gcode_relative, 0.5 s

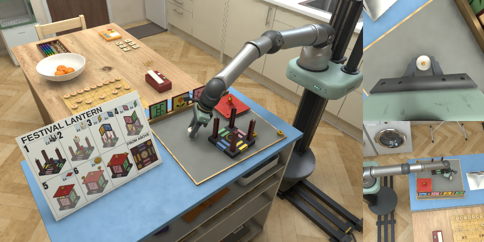R 839 -5 41, 32 -19 -93, -51 -86 0, 36. Base. Camera 1401 706 858, -44 -62 -65, -82 58 1

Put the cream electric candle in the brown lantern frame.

G91 G1 X-4.1 Y-0.5 Z44.7 A0.0 B0.0 C-1.3 S0.2
